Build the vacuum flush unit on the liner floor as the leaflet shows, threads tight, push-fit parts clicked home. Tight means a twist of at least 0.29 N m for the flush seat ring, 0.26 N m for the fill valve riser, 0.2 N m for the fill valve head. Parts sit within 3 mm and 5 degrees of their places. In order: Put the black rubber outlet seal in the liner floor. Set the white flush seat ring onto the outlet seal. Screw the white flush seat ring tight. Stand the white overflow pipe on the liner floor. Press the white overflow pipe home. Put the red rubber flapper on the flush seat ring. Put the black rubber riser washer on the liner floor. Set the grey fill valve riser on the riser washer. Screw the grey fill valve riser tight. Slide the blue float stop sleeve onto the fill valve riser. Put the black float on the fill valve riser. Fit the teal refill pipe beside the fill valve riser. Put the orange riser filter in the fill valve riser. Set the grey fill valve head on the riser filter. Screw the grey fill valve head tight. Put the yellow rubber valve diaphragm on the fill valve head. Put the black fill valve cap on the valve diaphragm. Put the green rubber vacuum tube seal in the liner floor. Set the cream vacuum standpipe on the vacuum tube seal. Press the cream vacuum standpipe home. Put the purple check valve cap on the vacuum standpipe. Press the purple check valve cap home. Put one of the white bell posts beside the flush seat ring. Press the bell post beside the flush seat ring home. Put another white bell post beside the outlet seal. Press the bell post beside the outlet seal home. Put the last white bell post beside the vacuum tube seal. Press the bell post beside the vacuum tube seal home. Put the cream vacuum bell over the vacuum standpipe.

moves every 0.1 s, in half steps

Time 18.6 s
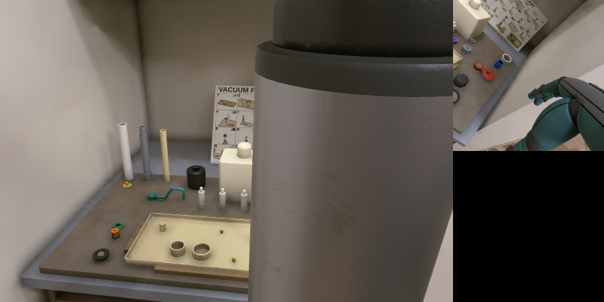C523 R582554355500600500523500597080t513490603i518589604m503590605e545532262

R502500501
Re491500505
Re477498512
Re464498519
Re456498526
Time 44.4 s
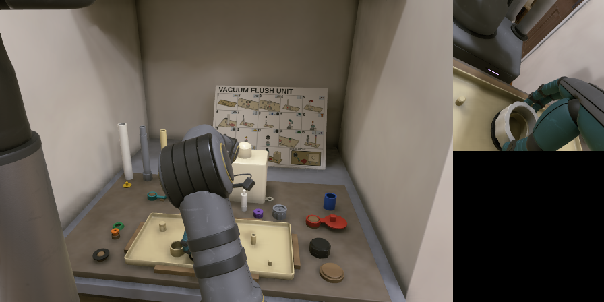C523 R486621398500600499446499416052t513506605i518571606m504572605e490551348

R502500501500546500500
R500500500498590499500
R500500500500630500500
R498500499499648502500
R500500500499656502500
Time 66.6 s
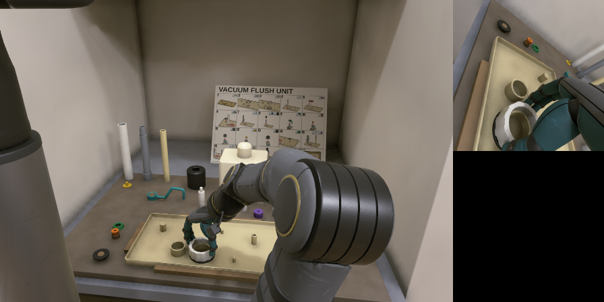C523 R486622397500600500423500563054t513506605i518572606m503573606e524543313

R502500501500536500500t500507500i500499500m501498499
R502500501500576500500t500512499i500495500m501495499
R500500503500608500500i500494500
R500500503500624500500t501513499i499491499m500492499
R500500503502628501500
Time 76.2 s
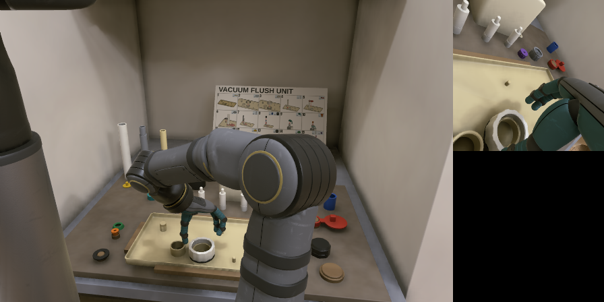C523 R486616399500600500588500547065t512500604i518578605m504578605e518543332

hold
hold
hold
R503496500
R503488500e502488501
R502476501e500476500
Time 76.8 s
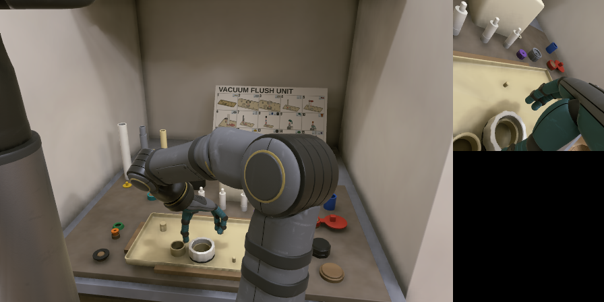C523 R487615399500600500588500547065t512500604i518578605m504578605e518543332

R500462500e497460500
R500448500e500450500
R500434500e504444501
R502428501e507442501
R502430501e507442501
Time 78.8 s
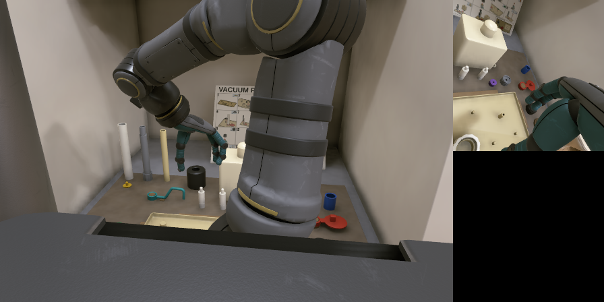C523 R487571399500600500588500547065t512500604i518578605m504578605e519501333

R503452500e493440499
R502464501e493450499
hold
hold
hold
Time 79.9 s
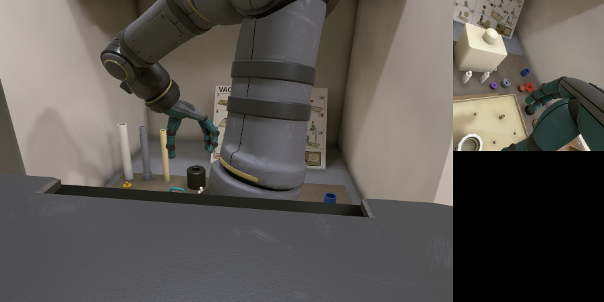C523 R480565400500600500588500547065t512500604i518578605m504578605e513493333

B500553500
B500561500
B500565500
B500566499
B500564499
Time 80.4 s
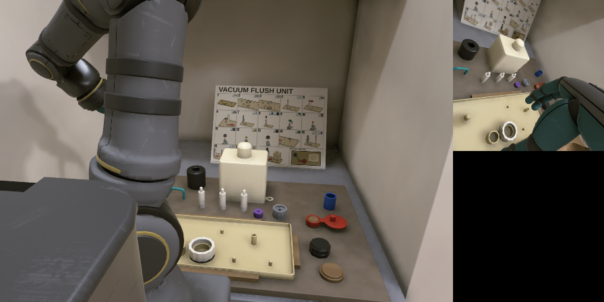C523 R448565404500600500588500547065t512500604i518578605m504578605e483493337

B500558500
B499548500
B500536500
B500523500
hold
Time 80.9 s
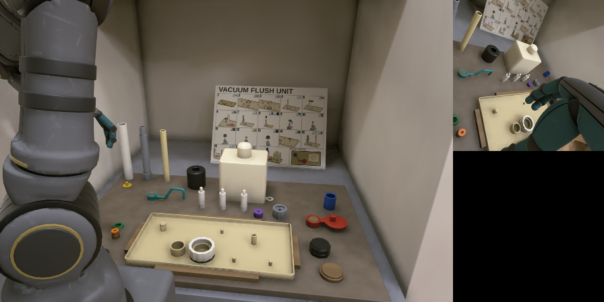C523 R429565407500600500588500547065t512500604i518578605m504578605e461493340

hold
hold
hold
hold
hold
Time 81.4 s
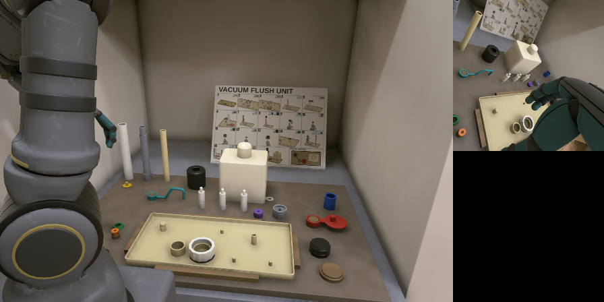C523 R429565407500600500588500547065t512500604i518578605m504578605e460493340

hold
R506498528502492501500t500504500i500497500m500496500
R509498559505484504500t500510500i500491500m500491500
R516496601509472505500t500512500i500489500m500488500e488502518
R523496633511462506500t500502500i500498500m500496500e512514546
R525496655512456507500t501508500i500496500m500497500e538528573
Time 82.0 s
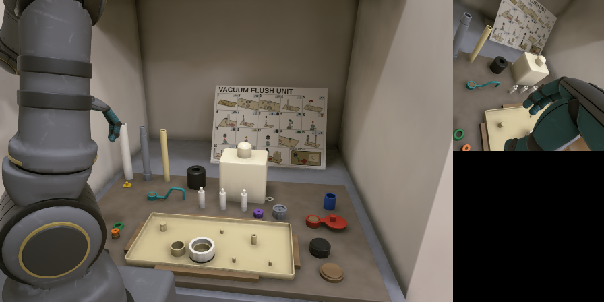C523 R430565418498600503583500556046t512510605i518569606m504568605e459493342

R523500667512452510500t500501500m500498500e556542593
R518506673512450510500t500504500i500496500m500496500e558556602
R511510675512450510500t500504499i500496499e555568607
R504516674511448512500t501517497i500489498m500494498e545580609
R494520674511448512500t500503500i500497500m500498500e532592609
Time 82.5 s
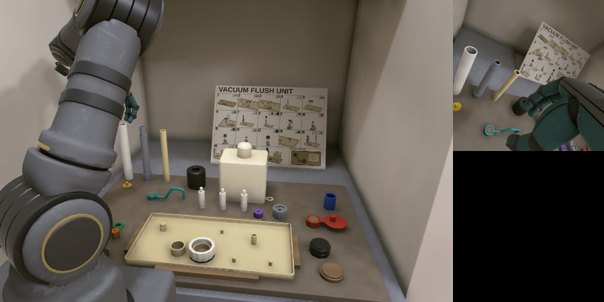C523 R433565450489599507561501579032t513518604i518563605m504564605e469503361

R486524672510448513500t500496501i500502501m500501501e517604612
R477528670511448515500m500502501e498618612
R468536665510448516500
R461542654507448516500
R462546624506452515500
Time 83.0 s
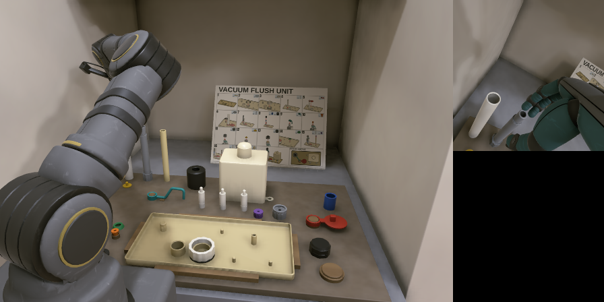C523 R428569478478597507535501594037t513515605i518564606m504564606e468525382

R468546593505460512500
R481538554504472508500
hold
hold
R500504503502498501500
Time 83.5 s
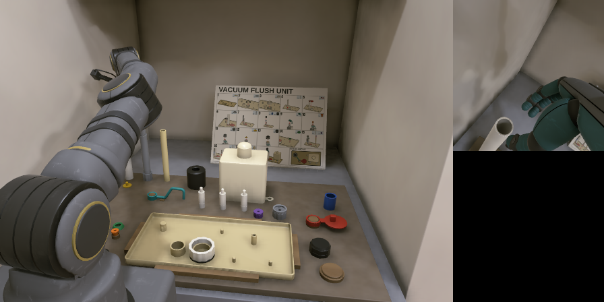C523 R423575493471596503513501599037t513515605i518564606m504564606e458539390

hold
hold
R494516498
R487534497
R481550498502500501500
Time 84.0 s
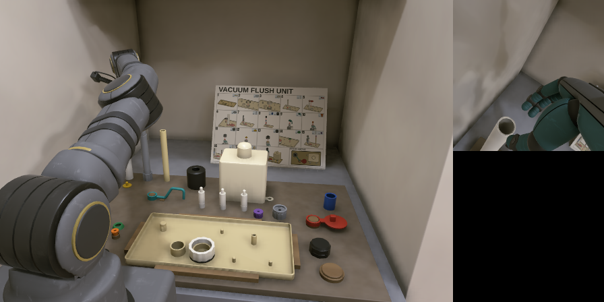C523 R422577493471596504513500599037t513515605i518564606m504564606e459539390

R480556499
R482556500
R484552500t500505500i500496500m500497500
R490538500t500510500i500491500m500491500
R494520501t500513500i500487500m500487500
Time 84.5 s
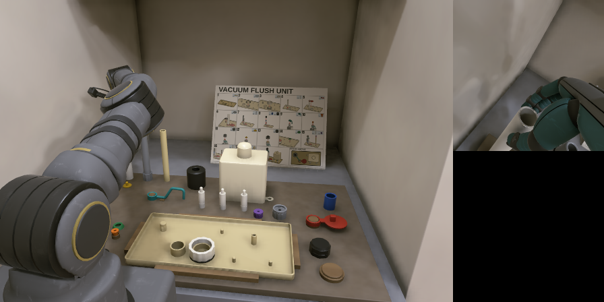C523 R419587493470595504513500599029t513519605i518560606m504561606e459542390

Rt500507500i500492500m500493500
Rt500505499i500497499m500499499
Rt501513496i499495498m500499498
R501498498t501518494i499492497m500496498
R503472500t501515495i499491497m500495498
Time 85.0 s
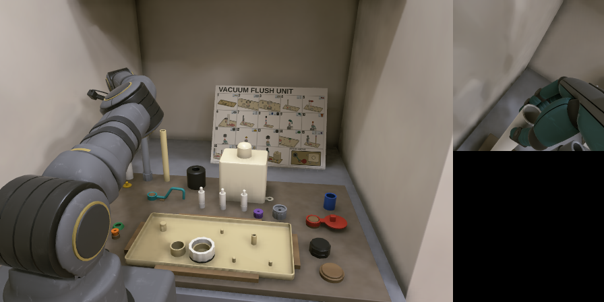C523 R418588493470595504513500599019t513524604i518555606m503557605e459542391

R503442500t500511497m500493498
R503416500i500492498
R502406494
R513420477500490500500m501495499e526468488
R530438454500480500500
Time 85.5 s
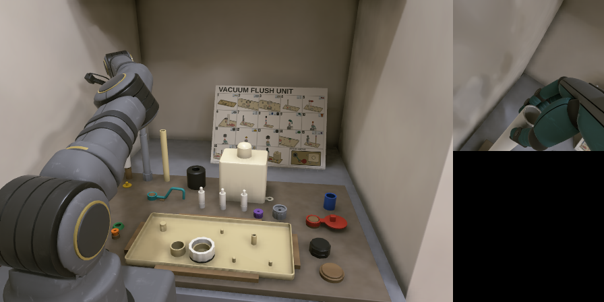C523 R419576492470595504513500599019t513524605i518554605m503557605e458538390

R554454418500468500500
R574456385500458500500t500513497m500494498
R586460358500450500500t501514496i499491498m500493498e666454406
R590464343500446500500t501516495i499490497m500493497e659472392
R591472336498444499500t501517494e646494385
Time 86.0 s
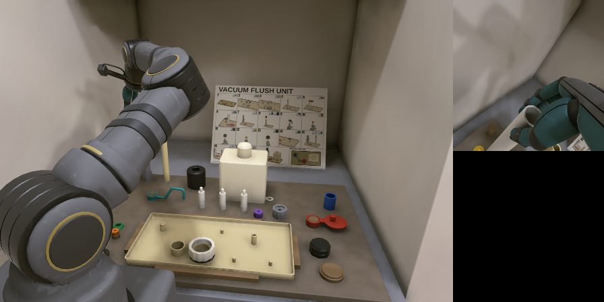C523 R429569475470595498491499600019t513524605i518554606m503557606e484529377

R590478333498444499500e630510379
R592486332497444500500e616528378
R592494332499446502500e603542378
R590504333499446502500e590552375
R592512335499448502500e577560375
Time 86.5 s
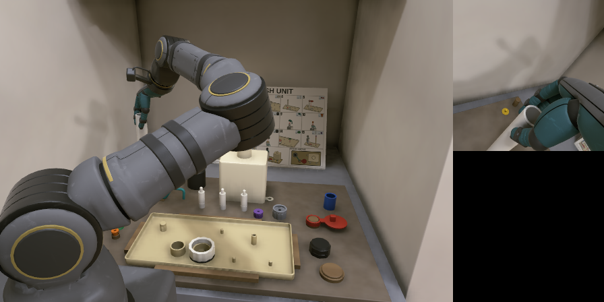C523 R448566441474596487455499589018t513524604i518554605m503557605e506533354

R591520336499450502500e563564373
R592528338499452502500e550572373
R590540341499454502500e536572374
R586550351498458499500e522570381
R569558378498462499500e512566406
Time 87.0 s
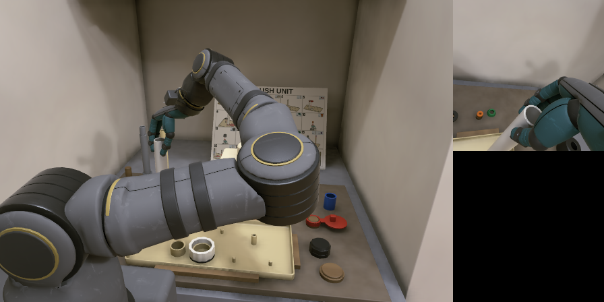C523 R465572411479596481430499572018t513524604i518554605m503557605e516546330

R551560410497468500500e505556434
R532546446
hold
R508512491500494500500
Rt500511497i500493498m501494498
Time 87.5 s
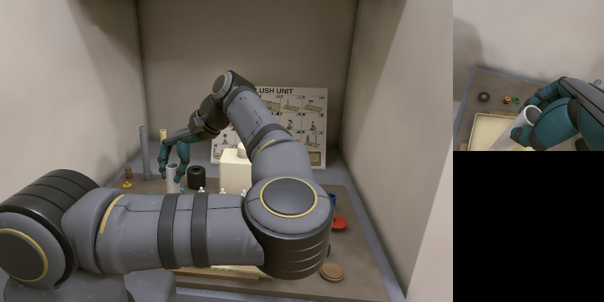C523 R472579400481596477421499561018t513524604i518554605m503557605e516553321

R500502500
hold
hold
R498504499504500498500
R498508499507500498500
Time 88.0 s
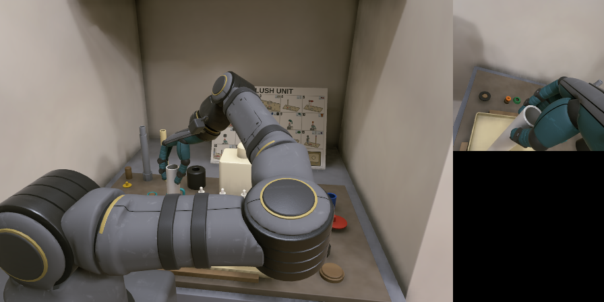C523 R472580399482596478421499561019t512523604i518554605m504557605e516553321

R498508499507500498500
hold
R500502500
hold
hold
hold
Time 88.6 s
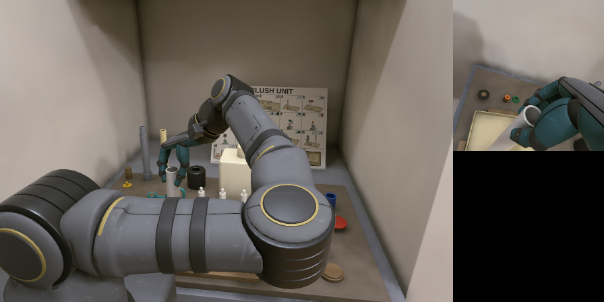C523 R472581399483597481421498561019t512523604i518554605m504557605e516554320

R500500500501500498500
hold
R499504502500502497500t501512497
R499508502
R499512502
R500514500500500500500
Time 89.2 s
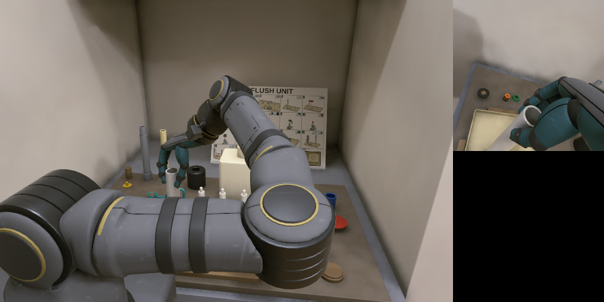C523 R472582399484597481421499561019t512523604i518554605m504557605e516554319

R502514501
R502514501
R502514501
R500514500
R500514500
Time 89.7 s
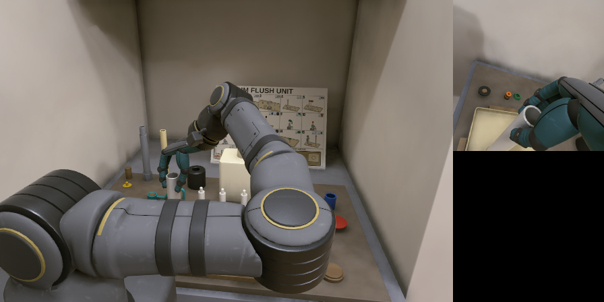C523 R472585399484597481421499561019t512523604i518554605m504557605e516555319

R499514502
Rt502513497i499494498m500495499
hold
hold
hold
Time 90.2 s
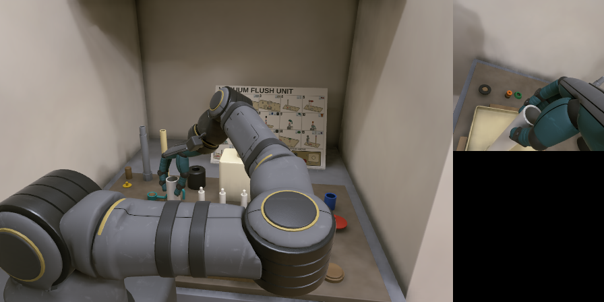C523 R472586399484597481421499561019t513524605i518555605m503557606e516556319

Rt501509498i499494499m500496499
Rt500503499i500498499m500498499
Rt500499500i500501500m500501500
Rt500499500i500501500m500502500
Rt500499500i500502500m500502500
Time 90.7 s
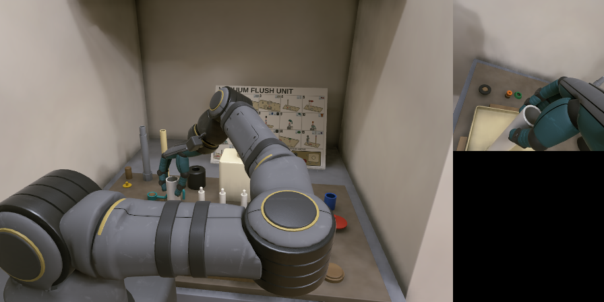C523 R472586399484597481421499561023t513522605i518556606m503558606e516556319

R502498501501500498500t500498500i500502500m500503500
R500482500510500490500t500494500i500506500m500505500
R500466500521500481500t500493500i500507500m500505500
R498450499530500473500i500505500
R497448500533500473500t499506500i500495500m500495500
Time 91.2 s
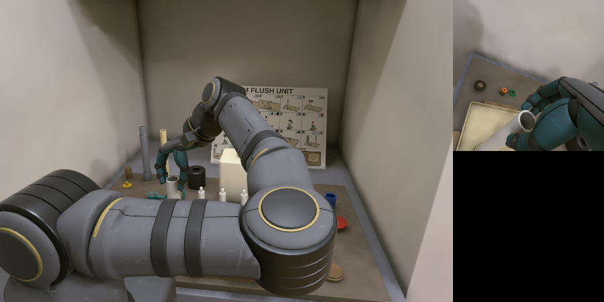C523 R472582399493599491421500561035t513516605i518563606m503564606e516553316

R497460500525500479500i500489500m500489500
Ri500493500m500488500
R500490500507500495500t500506499i500493499m500493499
hold
Rt500501499i500498499m500498499
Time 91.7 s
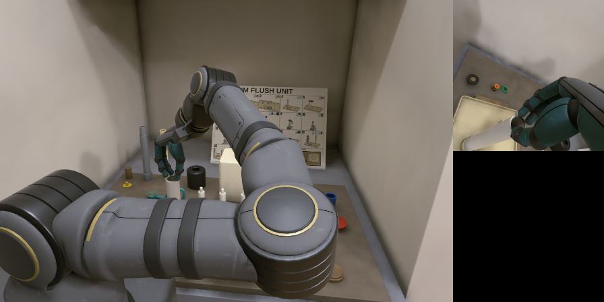C523 R472578399500600500421500561013t513526604i518551605m503551605e515550313

Rt501505499i499496499m500497499
Rt500502500i500500501m500500501
Rt500503500i500498500m500499500
Rt500499501i500501501m500501501
Rt500499501i500501500m500501500
R500502503
R500504503e502506501
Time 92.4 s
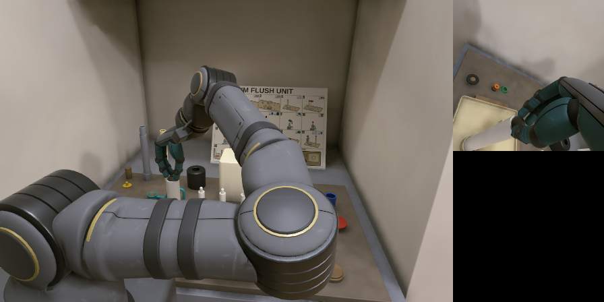C523 R472578399500600500421500561011t513527605i518551605m503551605e515551313

R500510503e502510501
R500512500
R500516500
R500518500
R502522501
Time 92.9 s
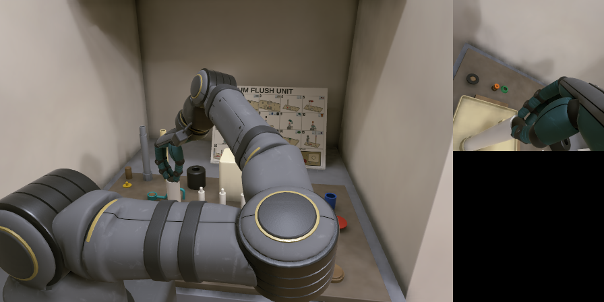C523 R472579399500600500421500561011t513527605i518551605m503550604e515552313

R500526503t500501500
Rm500502502
hold
Rt500501500m501502503
Rm501503503
hold
Ri500501501
Rm500504503
R500514500
R500500500500500500500t499498500i500504501m500508504
